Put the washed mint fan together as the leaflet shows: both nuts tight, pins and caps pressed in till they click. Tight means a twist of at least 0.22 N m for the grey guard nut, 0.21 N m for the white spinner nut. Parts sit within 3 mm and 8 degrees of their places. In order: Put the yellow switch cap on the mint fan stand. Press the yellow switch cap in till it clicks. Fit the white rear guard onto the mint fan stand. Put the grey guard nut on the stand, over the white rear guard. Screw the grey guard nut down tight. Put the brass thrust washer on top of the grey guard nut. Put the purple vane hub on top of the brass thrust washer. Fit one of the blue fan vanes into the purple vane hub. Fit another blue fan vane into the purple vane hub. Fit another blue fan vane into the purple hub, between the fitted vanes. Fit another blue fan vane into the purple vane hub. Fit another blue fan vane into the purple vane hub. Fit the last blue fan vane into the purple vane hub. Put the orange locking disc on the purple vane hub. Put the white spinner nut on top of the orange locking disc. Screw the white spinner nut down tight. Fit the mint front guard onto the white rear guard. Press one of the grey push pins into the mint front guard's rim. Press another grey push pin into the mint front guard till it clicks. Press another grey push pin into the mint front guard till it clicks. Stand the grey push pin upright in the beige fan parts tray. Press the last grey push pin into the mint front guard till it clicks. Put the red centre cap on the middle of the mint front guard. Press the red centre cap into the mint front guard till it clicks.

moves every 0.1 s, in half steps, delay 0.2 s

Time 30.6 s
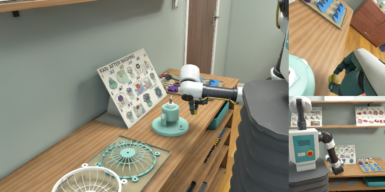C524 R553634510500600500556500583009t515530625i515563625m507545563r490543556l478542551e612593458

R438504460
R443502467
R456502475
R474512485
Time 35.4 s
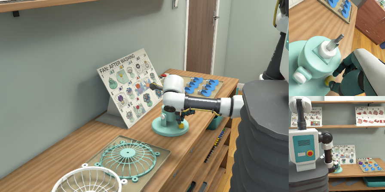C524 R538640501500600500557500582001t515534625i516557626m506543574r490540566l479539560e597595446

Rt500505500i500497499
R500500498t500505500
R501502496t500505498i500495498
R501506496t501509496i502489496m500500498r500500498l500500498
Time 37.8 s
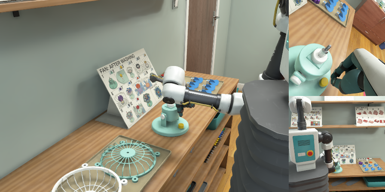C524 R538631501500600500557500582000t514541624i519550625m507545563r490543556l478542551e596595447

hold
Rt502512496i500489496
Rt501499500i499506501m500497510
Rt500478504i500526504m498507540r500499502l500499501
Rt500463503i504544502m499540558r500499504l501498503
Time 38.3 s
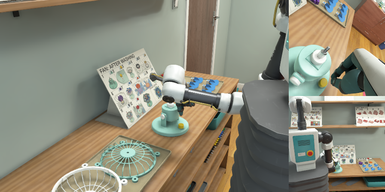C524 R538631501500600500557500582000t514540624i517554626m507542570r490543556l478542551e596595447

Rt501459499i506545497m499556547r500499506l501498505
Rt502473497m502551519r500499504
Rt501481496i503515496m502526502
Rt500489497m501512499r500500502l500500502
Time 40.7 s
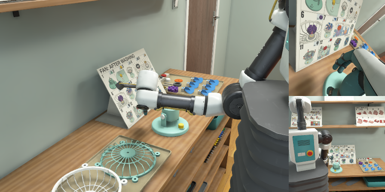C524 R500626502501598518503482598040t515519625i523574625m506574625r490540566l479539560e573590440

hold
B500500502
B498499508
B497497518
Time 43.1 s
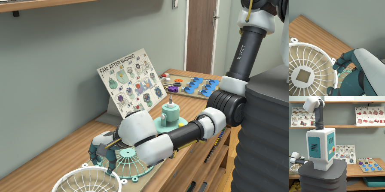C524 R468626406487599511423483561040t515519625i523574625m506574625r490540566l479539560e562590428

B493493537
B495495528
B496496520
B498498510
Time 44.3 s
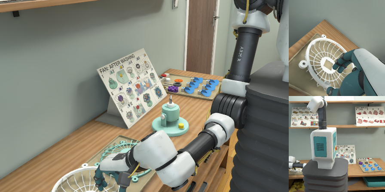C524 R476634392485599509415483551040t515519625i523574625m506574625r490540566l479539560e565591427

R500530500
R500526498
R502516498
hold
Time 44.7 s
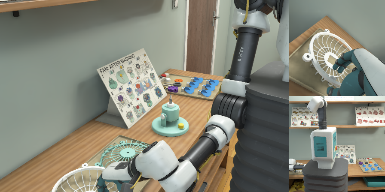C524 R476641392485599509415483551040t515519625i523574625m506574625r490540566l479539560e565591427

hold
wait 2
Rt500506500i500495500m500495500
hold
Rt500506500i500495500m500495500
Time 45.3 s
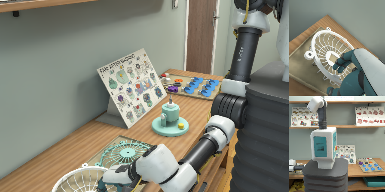C524 R476642392485599509415483551034t515522625i523571625m506572626r490540566l479539560e565591427

Rt500505500i500495500m500495500
Rt500505500i500495500m500495500
Rt500505500i500495500m500494500
Rt500505500i500495500m500494500
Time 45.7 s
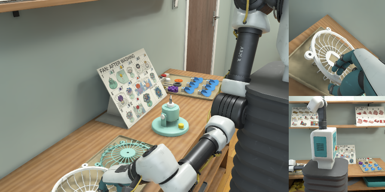C524 R476642392485599509415483551023t515528625i523566625m506566626r490540566l479539560e565591427

Rt500505500i500495500m500494500
Rt500505500i500495500m500494500
Rt500505500i500495500m500494500
Ri500495500m500499500
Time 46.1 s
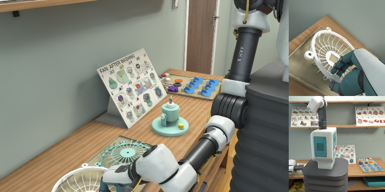C524 R476642392485599509415483551011t515534625i524560626m506559626r490540566l479539560e565591427

Rt500503499i500499500m500497499
Rt501511496i499496498m499494497r500500498l500500499
R502498500t502518493i498492496m499490495r500500497l501500497
Rt502523491i498489496m499488494r500500497
Rt502521492i498490496r500500497l501501497
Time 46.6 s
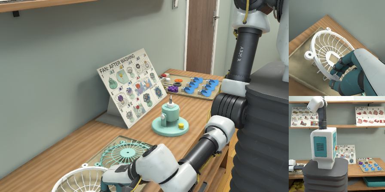C524 R476642392485599509415483551007t515536624i523557625m506558626r490540565l479539558e565591427

Rr500500497
Rr500500497l500500498
Rr500500497l500500498
hold
Rr500501497l500501498
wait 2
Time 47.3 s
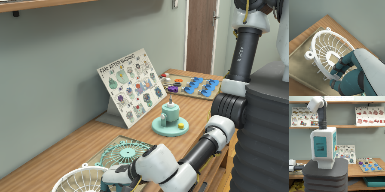C524 R476642392485599509415483550006t515536624i523557625m506557626r490541558l479540553e565591427

Rr500501499l500501498
hold
hold
Rr499501499
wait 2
R502490500
R502482500
R504480501
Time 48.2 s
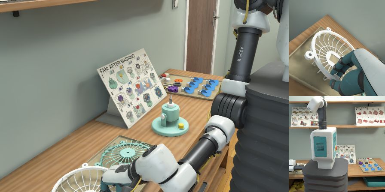C524 R476642392485599509415483551006t515536624i523557625m506557626r490542556l478541551e565591427

R504480501
R502480498
R502478498
R502472500
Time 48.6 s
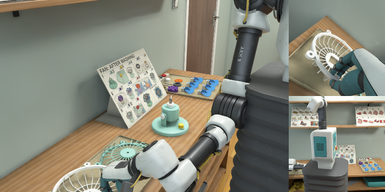C524 R476638392485599509415483551006t515537624i523557625m506557626r490542556l478541551e565592428

R502468500
R502476500
hold
hold
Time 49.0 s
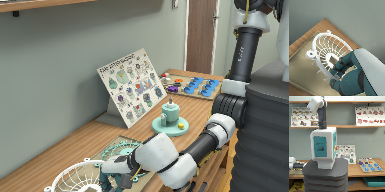C524 R476634392485599509415483551006t515537624i523557625m506557626r490542556l478541551e565592427

hold
R502492498502492502500
R504488499502484502500
R506486499502474502500
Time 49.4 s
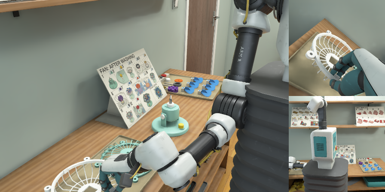C524 R476633392485598509414482547006t515537624i523558625m506557626r490542556l478541551e566592428

R506482499500468502500t501520492r500501500
R506480499500464500500
R505478497500460502500
R505480497502458502500
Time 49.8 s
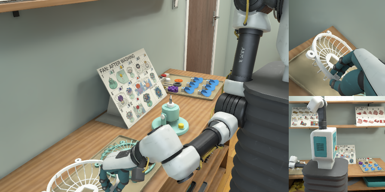C524 R477630391483598506406482529006t515537624i523558625m506557626r490543556l478541551e569594433

R507480497502458502500
R507478497500460502500
R507474497500460502500
R507472497500460502500
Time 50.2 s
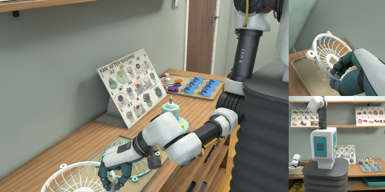C524 R477627391481598501402481500006t515537624i523558625m506557626r490543556l478541551e572596441

R507468495500458502500
R509460496500460502500
R511454494500460502500
R512448492500460502500
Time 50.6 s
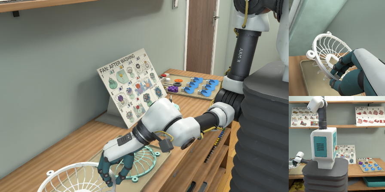C524 R479619390481598494407480468006t515537624i523558625m506557626r490543556l478541551e571596449

R512442490500458502500t500519493i498489496m500488494
R512442490500458500500
R512442492498458500500
R512448492498460502500
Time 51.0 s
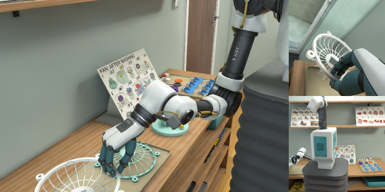C524 R481610388482598490419479445006t515537624i523558625m507557626r490543556l478541551e565595456

R511452494498460502500
R509460494498464502500
R507464493498468502500
R505472495498476500500
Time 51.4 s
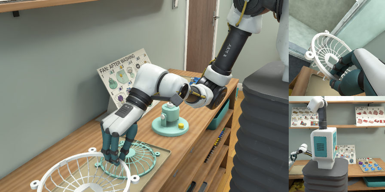C524 R483600386485597484438478425006t515537624i523557625m507557626r490543556l478541551e554591466

R505478497500482500500
R503488496500490500500
R503494496
R502496498498500500500
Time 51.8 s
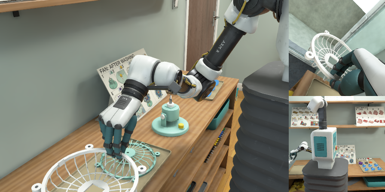C524 R483596386487597482449477417006t515536624i523557625m507557626r490543556l478541551e548587471

hold
hold
hold
B497499500
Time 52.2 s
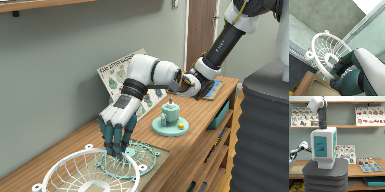C524 R483596386487597481449477417006t515536624i523557625m507557626r490543556l478541551e547587472

B492497499
B487495498
B481494496
B475492495
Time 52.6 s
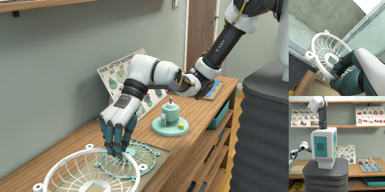C524 R484596388487597481449477417006t515536624i523557625m507557626r490543556l478541551e548586475

B470490494
R504496501 B466489493
B461488492
B456486492
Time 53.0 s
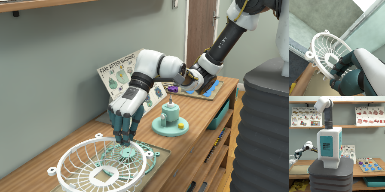C524 R490596405487597481447477418006t515536624i523557625m507557626r490543556l478541551e555586488

B452484491
B450484490
B447483489
B444482489
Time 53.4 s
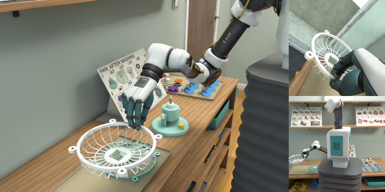C524 R497596425486597481445477419006t515536624i523557625m507557626r490543556l478541551e565586508

B443481489
B441481488
B440481488
B440481488
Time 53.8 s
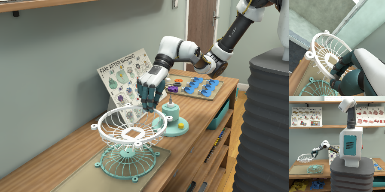C524 R509596455486597482442477422006t515536624i523557625m507557626r490543556l478541551e579587533

B440481488
B442481488
Rt501520492m498487493 B443482489
B444482489
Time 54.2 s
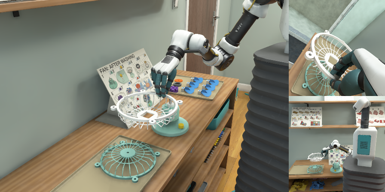C524 R522596483485597483440477424006t515536624i523557625m507557626r490543556l478541551e594587558

B447483490
B450484490
B455486491
B458486491
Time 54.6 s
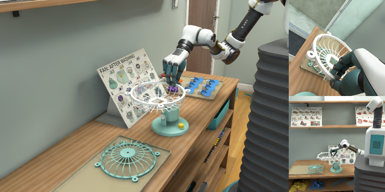C524 R534596507484597483437477425006t515537624i523558625m506557626r490543556l478541551e608587580

B461487492
B466489493
B472491495
B477492496
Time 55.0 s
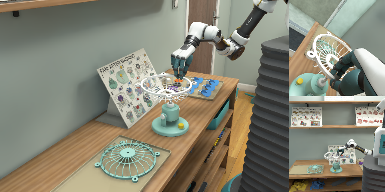C524 R542596524484597483436477427006t515537624i523558625m506557626r490543556l478541551e619587596

B482494496
B487496497
B493498499
hold
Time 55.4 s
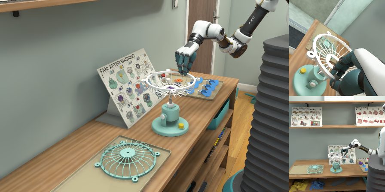C524 R546596531484597483435477427006t515537624i523558625m506557626r490543556l478541551e624587603

hold
hold
hold
hold
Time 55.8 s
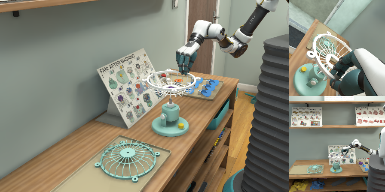C524 R546596531484597484435477427006t515537624i523558625m506557626r490543556l478541551e624587604

hold
R503498494498500502500
R502500490496500501500t500519493
R500512490
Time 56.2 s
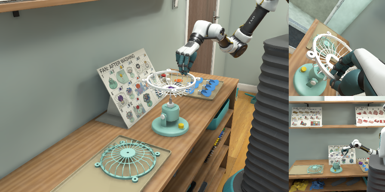C524 R546596531484597483435476428006t515537624i523558625m506557626r490543556l478541551e625587604

R499524494498500502500
R501534496498500502500
R502540498
R502540500
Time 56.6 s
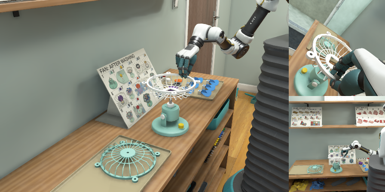C524 R546601529483597481435475428006t515537624i523557625m506557626r490543556l478541551e627588603

R502538498
R500534498
R500528498
R502516498
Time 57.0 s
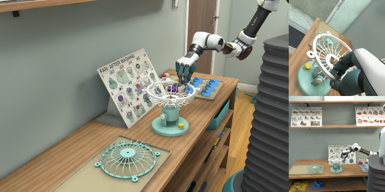C524 R546610529483597481435475428006t515537624i523557625m506557626r490543556l478541551e631590601

hold
hold
hold
R499498496500500498500
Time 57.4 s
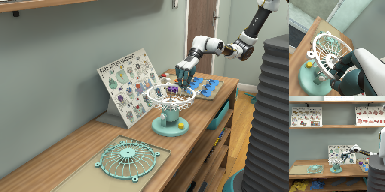C524 R546612529483597481435474428006t515537624i523557625m506557626r490543556l478541551e632590601

R497500493
R497500493501500496500
R499500496503500496500
R499500496505500497500
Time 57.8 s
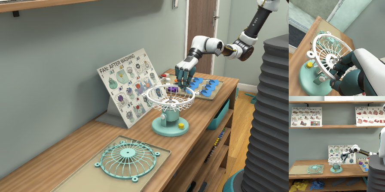C524 R545613529486597481435476428006t515537624i523557625m506557626r490543556l478541551e631591600

R499502496
R499502496
R500504498500500500500
R500504500
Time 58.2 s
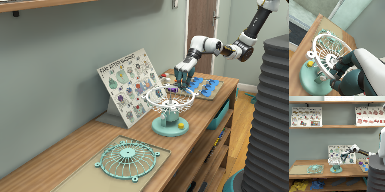C524 R545614528487598483435479427006t515537624i523557625m506557626r490543556l478541551e630591597

R500504500
R502502498
hold
R505498497
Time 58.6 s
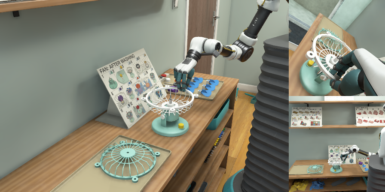C524 R545615529487598483435479427006t515537624i523557625m506557626r490543556l478541551e631591597

R503496496
hold
hold
R502498500
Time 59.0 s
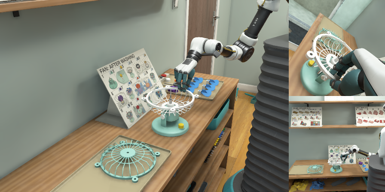C524 R545615528487598483435479427006t515537624i523557625m506557626r490543556l478541551e631591597

hold
R504498503
R504498501
R506500501498500502500
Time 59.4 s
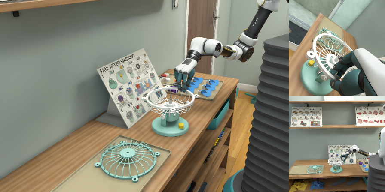C524 R545616529487598483435479427006t515537624i523557625m506557626r490543556l478541551e631591597

R506502501495500503500
R504504501495500505500
R504506501495500505500
hold
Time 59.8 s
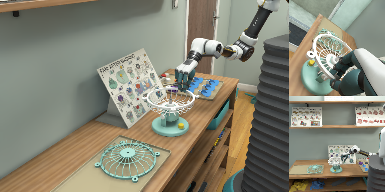C524 R545617529485597481435476428006t515537624i523557625m506557626r490543556l478541551e633591599

hold
R500498498500500502500
hold
hold
